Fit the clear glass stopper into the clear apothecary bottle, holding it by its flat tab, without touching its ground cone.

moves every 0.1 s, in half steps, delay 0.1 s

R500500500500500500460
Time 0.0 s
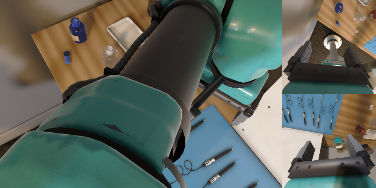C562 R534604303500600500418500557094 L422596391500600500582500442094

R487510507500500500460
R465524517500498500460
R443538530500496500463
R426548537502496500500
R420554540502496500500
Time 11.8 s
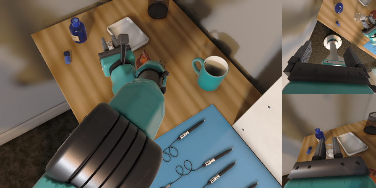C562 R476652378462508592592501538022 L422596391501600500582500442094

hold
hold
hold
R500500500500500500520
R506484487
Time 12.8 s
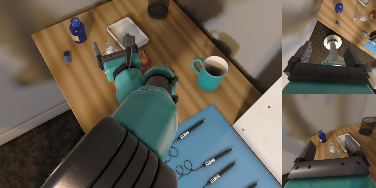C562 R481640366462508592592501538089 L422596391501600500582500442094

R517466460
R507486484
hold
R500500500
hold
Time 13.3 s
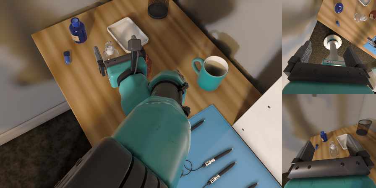C562 R484634359462508592592501538094 L422596391501600500582500442094

hold
hold
hold
hold
hold
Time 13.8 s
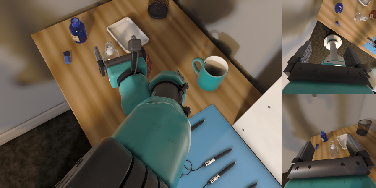C562 R484634359462508592592501538094 L422596391501600500582500442094

done
